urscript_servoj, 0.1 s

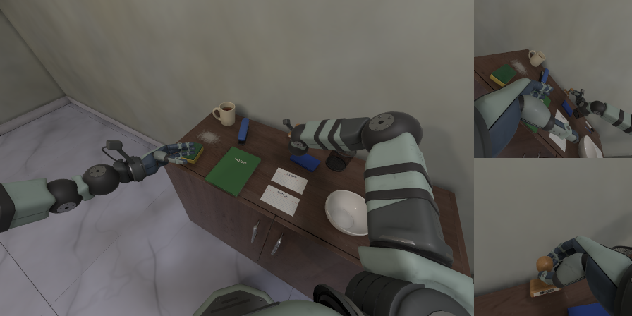R joints 109 36 33 82 45 50 56, 661 -432 880, 81 -6 -58, 7 -98 21, 22, tips 13 19 104, 17 57 105, 3 52 106, -10 48 102. L joints 125 41 27 114 -33 -7 27, 490 29 1026, -21 -98 2, -91 20 37, 81, tips 13 10 103, 18 -89 104, 3 -89 105, -11 -90 102. Torso joints 665. Camera 130 -20 1396, 63 -16 -76, -24 -97 0
servoj([1.8994, 0.6242, 0.5752, 1.4330, 0.7882, 0.8672, 0.9775]) # right
rq_move(185) # right
set_thumb([0.013, 0.019, 0.104]) # right
set_index([0.017, 0.057, 0.105]) # right
set_middle([0.003, 0.052, 0.106]) # right
set_ring([-0.010, 0.048, 0.102]) # right
servoj([2.1858, 0.7219, 0.4699, 1.9946, -0.5735, -0.1191, 0.4633]) # left
rq_move(0) # left
set_thumb([0.013, 0.010, 0.103]) # left
set_index([0.018, -0.089, 0.104]) # left
set_middle([0.003, -0.089, 0.105]) # left
set_ring([-0.011, -0.090, 0.102]) # left
set_torso([0.665])

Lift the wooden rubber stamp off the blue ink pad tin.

servoj([1.8582, 0.5421, 0.6201, 1.4058, 0.8032, 0.8713, 0.9888]) # right
rq_move(231) # right
set_thumb([0.014, 0.032, 0.102]) # right
set_index([0.017, 0.050, 0.104]) # right
set_middle([0.003, 0.048, 0.104]) # right
servoj([2.1866, 0.7215, 0.4700, 1.9960, -0.5729, -0.1181, 0.4631]) # left
